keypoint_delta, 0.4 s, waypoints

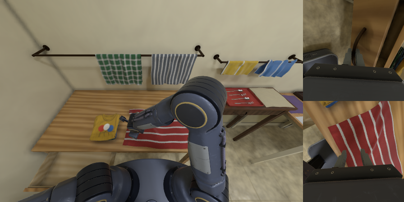R -91 625 287, -9 96 26, 37 -21 91, 41. L -523 861 -40, 1 70 71, 0 -71 70, 11. Base. Head 0 49. Camera 1597, 0 75 66, 100 0 0

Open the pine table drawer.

R499501500 L500500474501509491500494506 B500500500 E499500
